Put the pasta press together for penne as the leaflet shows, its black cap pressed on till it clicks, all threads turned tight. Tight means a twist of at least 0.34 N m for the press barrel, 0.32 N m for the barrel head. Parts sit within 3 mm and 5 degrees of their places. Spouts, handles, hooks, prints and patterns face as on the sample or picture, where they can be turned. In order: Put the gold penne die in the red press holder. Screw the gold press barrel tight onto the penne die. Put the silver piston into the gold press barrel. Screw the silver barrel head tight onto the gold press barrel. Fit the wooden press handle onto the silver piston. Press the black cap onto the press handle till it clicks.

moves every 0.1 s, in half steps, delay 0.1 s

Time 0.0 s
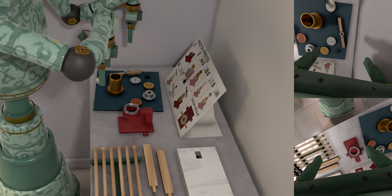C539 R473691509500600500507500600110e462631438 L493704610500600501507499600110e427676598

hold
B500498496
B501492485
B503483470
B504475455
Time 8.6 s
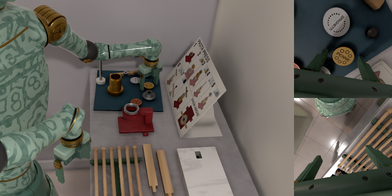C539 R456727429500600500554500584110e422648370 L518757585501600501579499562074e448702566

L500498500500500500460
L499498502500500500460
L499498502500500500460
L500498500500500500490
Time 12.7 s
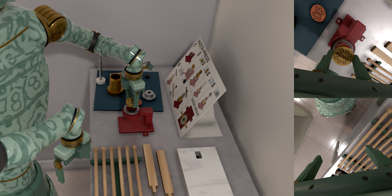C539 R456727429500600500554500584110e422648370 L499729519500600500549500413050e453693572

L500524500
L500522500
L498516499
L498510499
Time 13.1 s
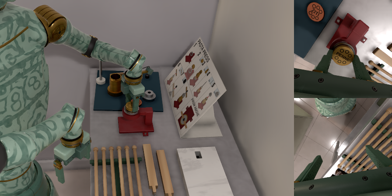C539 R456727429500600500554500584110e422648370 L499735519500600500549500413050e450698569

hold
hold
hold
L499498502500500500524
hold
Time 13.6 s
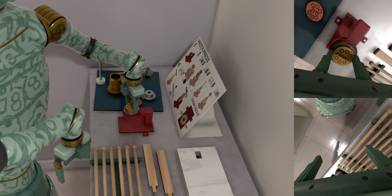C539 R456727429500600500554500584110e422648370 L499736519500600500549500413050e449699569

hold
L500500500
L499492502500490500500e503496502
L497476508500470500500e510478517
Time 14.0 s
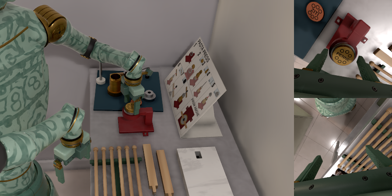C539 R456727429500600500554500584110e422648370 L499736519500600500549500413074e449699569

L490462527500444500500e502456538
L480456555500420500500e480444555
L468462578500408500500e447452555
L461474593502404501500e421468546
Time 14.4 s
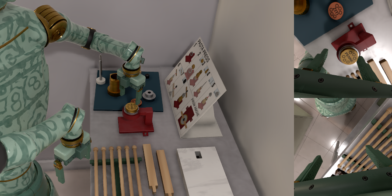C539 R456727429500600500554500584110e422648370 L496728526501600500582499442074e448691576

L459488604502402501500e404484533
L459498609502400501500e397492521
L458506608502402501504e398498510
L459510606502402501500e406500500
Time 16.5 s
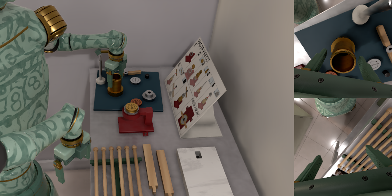C539 R456727429500600500554500584110e422648370 L479744572501600501550499586078e406698573

L500508500
L500502500
hold
L500500500498500499460
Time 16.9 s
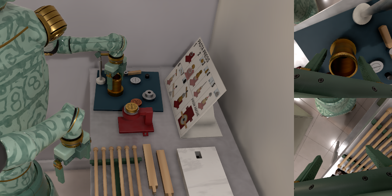C539 R456727429500600500554500584110e422648370 L479747572501600501550499586078e406699571

L500500500498500499460
L498498499500500500460
L498498499500500500490
L498498499500500500490
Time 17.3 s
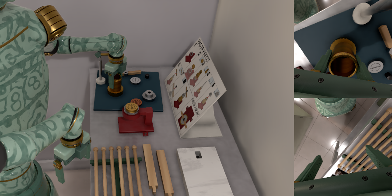C539 R456727429500600500554500584110e422648370 L479747572501600501550499586054e406699571

L498498499500500500490
hold
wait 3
L501480496500484500500
L505458486500466500500
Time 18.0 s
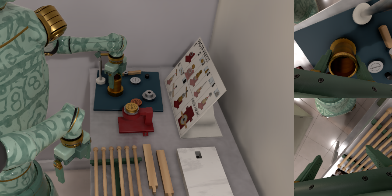C539 R456727429500600500554500584110e422648370 L479747572501600501550499586055e406699571

L515432466500448500500e525458543
L524416441500436500500
L529416420500430500500
L534426406498428499500
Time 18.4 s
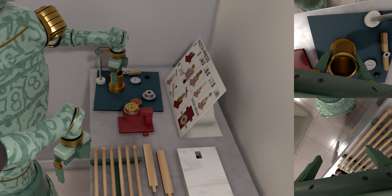C539 R456727429500600500554500584110e422648370 L482735565501600501518499598055e411691580

L537434398498428499500e605428543
L540440395498428499500
L542448392500428500500
L542458389498426499500
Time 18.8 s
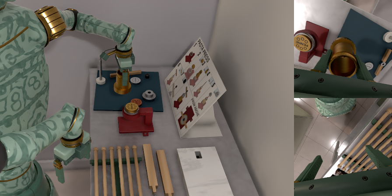C539 R456727429500600500554500584110e422648370 L489722545501600501468499595055e432675589

L540472395498426499500
L533486408498430499500
L525504436498442499500
L514514463498460499500
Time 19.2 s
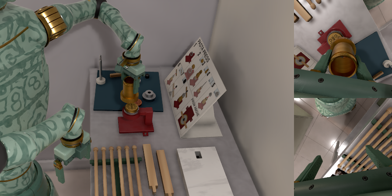C539 R456727429500600500554500584110e422648370 L497717523501600501425500566055e460658585

L506512485498478499500
hold
hold
hold
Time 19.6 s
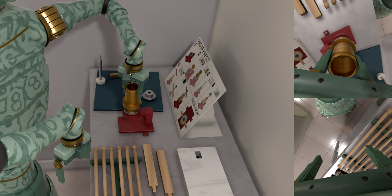C539 R456727429500600500554500584110e422648370 L499720518501600500414501551055e466653582

L500502497
L500510497
L498516499
L498520499
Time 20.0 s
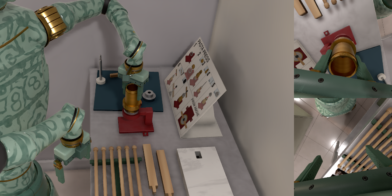C539 R456727429500600500554500584110e422648370 L499721518501600500414501551055e467652582

L498518499
L500510500498504499500
L497502500500530500500
L498498499500560500500
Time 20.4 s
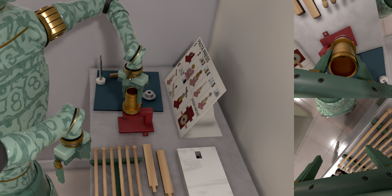C539 R456727429500600500554500584110e422648370 L499725518501600500414501552055e468652581

L498498499500588500500
L498498499500602500500
L498498499500608500500
L497498500500608500500
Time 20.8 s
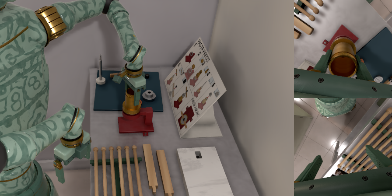C539 R456727429500600500554500584110e422648370 L499725518501600500455500589055e468652581

L497498500500608500500
L497498500500610500500
L497498500500610500500
L497498500501608498500
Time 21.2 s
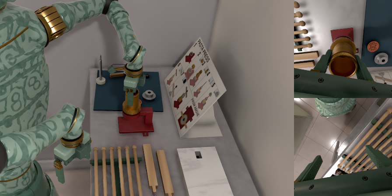C539 R456727429500600500554500584110e422648370 L499726518501600500532500595055e467652581

L497498500501610498500
L497498500501610498500e503494500
L497498500501610498500
L499498502501610498500
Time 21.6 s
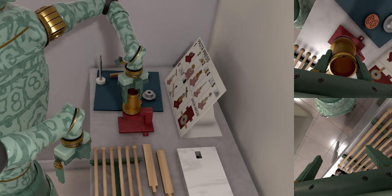C539 R456727429500600500554500584110e422648370 L499726518501600500590499544055e467652581

L499498502501608498500
L499498502501608498500
L499498502501610498500
L499498502501610498500
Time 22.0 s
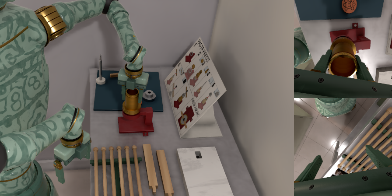C539 R456727429500600500554500584110e422648370 L499726518501600500595499468055e468652581

L500498500501610498500
L500498500501610498500
L500498500501608498500
L500498500500610497500
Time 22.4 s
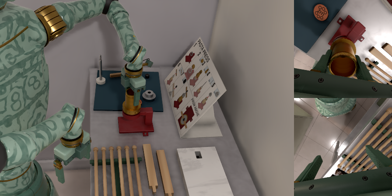C539 R456727429500600500554500584110e422648370 L499726518501600500544500410055e468652581

L500498500500610497500
L500498500500610497500e500500500
L500498500498608499500
L500498500498608499500
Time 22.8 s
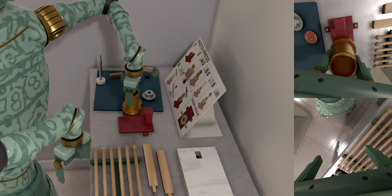C539 R456727429500600500554500584110e422648370 L499726518501600500467500406055e468652581

L498498499498608499500
L498498499498606499500
L498498499498590499500
L498498499500568500500
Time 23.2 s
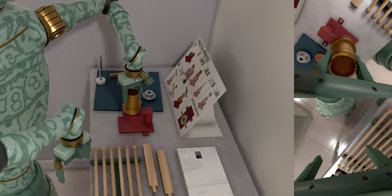C539 R456727429500600500554500584110e422648370 L499726518501600500410501456055e468652581

L498498499500538500500
L498498499498514499500
hold
hold
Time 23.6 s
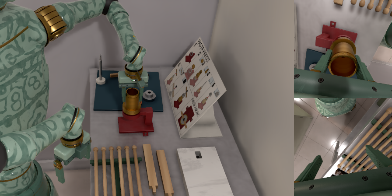C539 R456727429500600500554500584110e422648370 L499726518501600500401501487055e467653581

L498500499500500500519
hold
hold
L500500500498500499500
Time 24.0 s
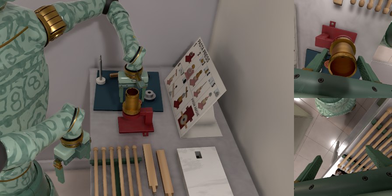C539 R456727429500600500554500584110e422648370 L499726518501600500401501487074e468652581

L500500500498494499500
L500498500500468500500
L500496500500438500500
L500496500500410500500
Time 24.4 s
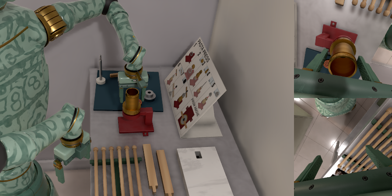C539 R456727429500600500554500584110e422648370 L499726518501600500402501478074e467653581

L497498500500396500500
L497498500500388500500
L500498500500388500500
L500496500500386500500e503494500
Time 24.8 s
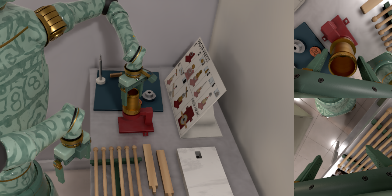C539 R456727429500600500554500584110e422648370 L498726518501600500440501420074e467653581

L500496500500386500500
L497498500500386500500
L500498500500388500500
L500498500500388500500
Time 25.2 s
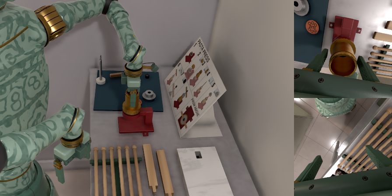C539 R456727429500600500554500584110e422648370 L499725518501600500518500402074e467652581

L500498500500386500500
L497500500500386500500
L497500500500388500500
L500500500500388500500
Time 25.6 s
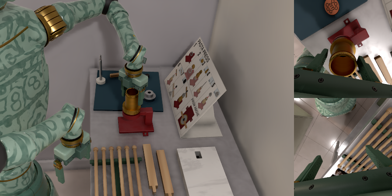C539 R456727429500600500554500584110e422648370 L499725518501600500584499445074e467653581

L500498500498386499500
L500498500498386499500
L498498499500386500500
L500500500500386500500
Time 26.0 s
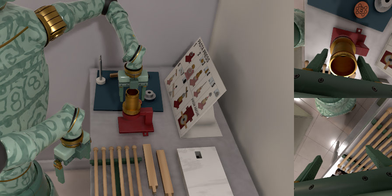C539 R456727429500600500554500584110e422648370 L499725518502600500597499523074e467653582

L500500500500386500500e503496500
L499500502499386502500
L497500500499386502500
L500498500498386499500
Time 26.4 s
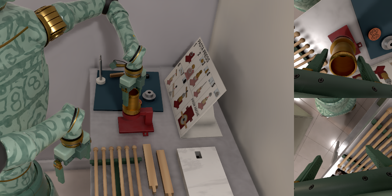C539 R456727429500600500554500584110e422648370 L499725518501600500550499587074e467652581

L500498500498388499500
L500500500500388500500
L498502499500386500500e507490498
L498502499500386500500
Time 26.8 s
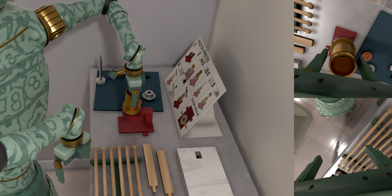C539 R456727429500600500554500584110e422648370 L499725518501600500471500596074e467653581

L499500502500390500500
L499500502500408500500
L500502500498430499500
L500502500498460499500
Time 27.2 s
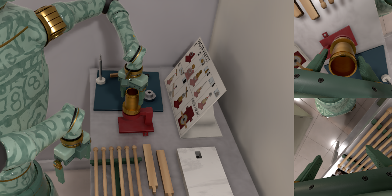C539 R456727429500600500554500584110e422648370 L499726518501600500413501549074e468652581

L498500499
hold
L498498499500502500460
L500498500500502500460
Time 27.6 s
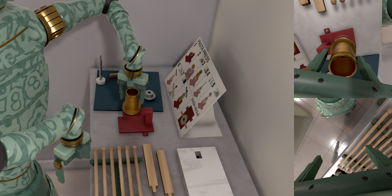C539 R456727429500600500554500584110e422648370 L499726518501600500406501533074e467652581

L499498502500500500460
L499500502500500500490
L499500502500506500490
L499500502500532500490
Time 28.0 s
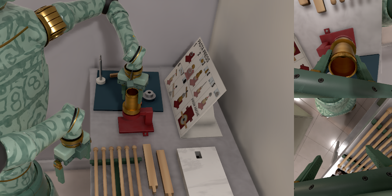C539 R456727429500600500554500584110e422648370 L499726518501600500406501533054e467652581

L499500502500562500500
L499500502500588500500
L499500502502604501500
L499500502503612500500
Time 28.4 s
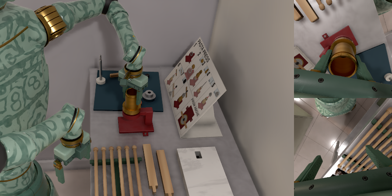C539 R456727429500600500554500584110e422648370 L499726518501600500425501567054e467652581

L499500502501612498500
L499500502501612498500e506494499
L499500502501614498500
L500500500501612498500
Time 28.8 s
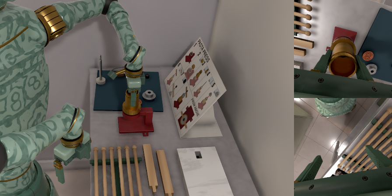C539 R456727429500600500554500584110e422648370 L499726518501600499497501600054e467652581

L500500500501612498500
L500500500501614498500
L500500500501612498500
L500500500501612498500
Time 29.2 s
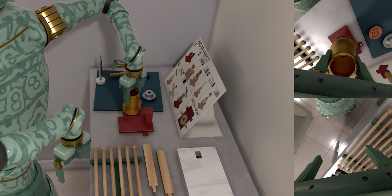C539 R456727429500600500554500584110e422648370 L499726518501600499570500571054e468652581

L500500500501612498500
L500500500501612498500
L500500500501612498500
L500500500500614497500
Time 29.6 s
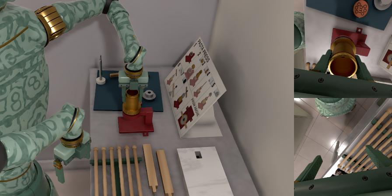C539 R456727429500600500554500584110e422648370 L499726518500600500600500498054e468652581

L500500500500612497500
L498500499500612497500
L498500499500612497500e500498503
L498500499500612497500
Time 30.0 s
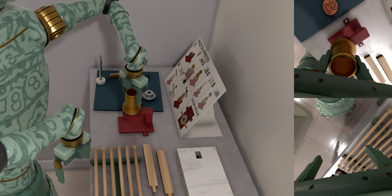C539 R456727429500600500554500584110e422648370 L499726518500600500568500426054e468652581

L498500499500614497500
L498500499498614499500
L498500499498612499500
L498500499498612499500
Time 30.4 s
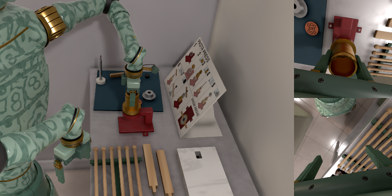C539 R456727429500600500554500584110e422648370 L499726518500600500493500400054e468651581

L498500499498612499500
L498500499498614499500
L498500499498610499500
L497500500501596498500
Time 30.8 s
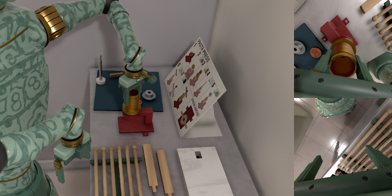C539 R456727429500600500554500584110e422648370 L499727518501600500424501435054e468652581

L497500500501582498500
L497498500501550498500
L499498502
hold
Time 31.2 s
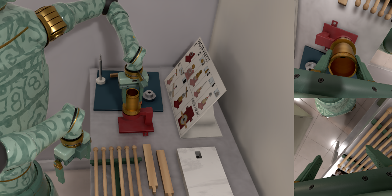C539 R456727429500600500554500584110e422648370 L499727518501600499403501477054e467653581

hold
L498498499501514498523
hold
hold
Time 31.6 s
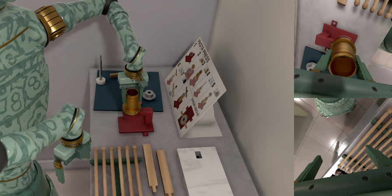C539 R456727429500600500554500584110e422648370 L499727518501600500402501479069e467653581

hold
L498488503500492500500e495500504
L497466508500468500500
L487444525500442500500
